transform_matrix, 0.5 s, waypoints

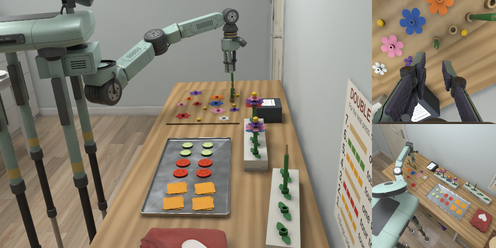R 802 310 985, 0 -1 -100, 75 66 -1, 25. Base. Camera 442 -1433 1479, 6 91 -40, 99 -10 -7
matrix: -0.657 0.754 0.000 0.802 0.754 0.657 -0.008 0.310 -0.006 -0.005 -1.000 0.985; gripper: 0.025
base: 0.000 0.000 0.000

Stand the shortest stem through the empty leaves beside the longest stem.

matrix: -0.661 0.751 0.002 0.804 0.751 0.661 -0.005 0.318 -0.005 -0.002 -1.000 0.910
